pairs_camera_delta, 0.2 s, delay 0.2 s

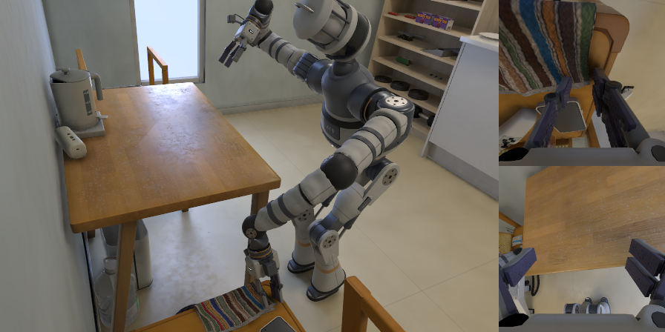R -72 -357 1268, -53 85 -3, -34 -17 92, 120. L 62 382 1063, 21 93 29, 83 -32 45, 32. Camera 1358, 8 -84 -53

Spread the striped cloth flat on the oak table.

R: position x=+0 y=+0 z=+0 | L: position x=-6 y=+4 z=-2 rotation rx=+0.0 ry=+0.1 rz=-0.3 grip=-32
